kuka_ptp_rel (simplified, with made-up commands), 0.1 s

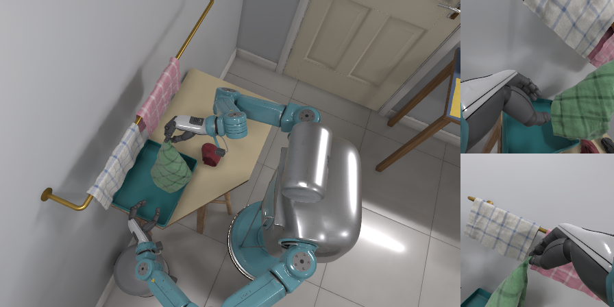R joints 86 16 -43 126 18 -112 72, 529 -64 1209, 58 27 -77, 81 -23 54, 0, tips 14 41 125, 21 51 126, 3 47 126. L joints 99 48 -114 85 19 30 140, 574 107 984, -24 -92 -31, -96 26 -3, 40, tips 15 -19 124, 21 -74 125, 4 -74 126. Torso joints 258. Base. Camera 362 396 2213, -3 -41 -91, -98 -14 10

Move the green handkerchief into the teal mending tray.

R: GRIP(0.5)
L: PTP_REL {A1 -2.26, A2 -0.51, A3 1.54, A4 -0.63, A5 1.44, A6 0.50, A7 -0.99}
L: GRIP(39.7)
